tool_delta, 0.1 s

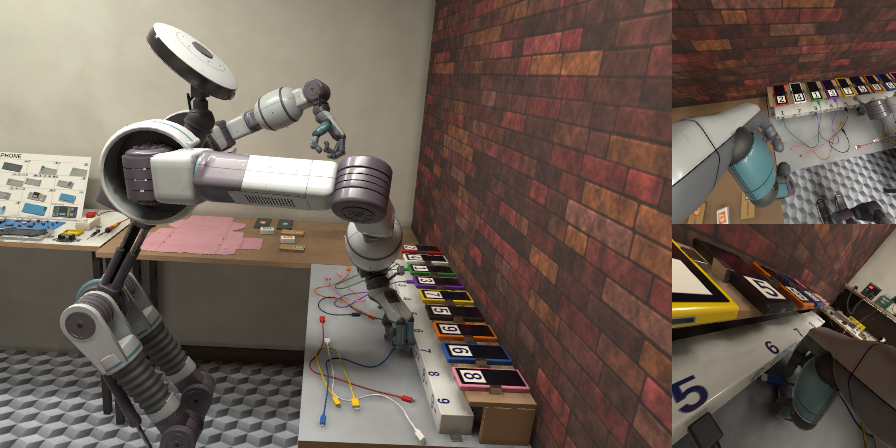R 213 707 1246, 7 99 -12, 40 -13 -91, 4, tips 24 41 133, 26 77 136, 8 54 93. L -28 288 1850, -33 81 -49, -90 -42 -8, 9, tips 24 -37 133, 26 -80 135, 9 -54 93. Base. Camera 707, 2 28 96, 100 -6 0

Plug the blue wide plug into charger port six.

R500501499500500500496t500504501i500495500m500500500 L500500500500500500499t500500500i499499500m500500500 B500500500
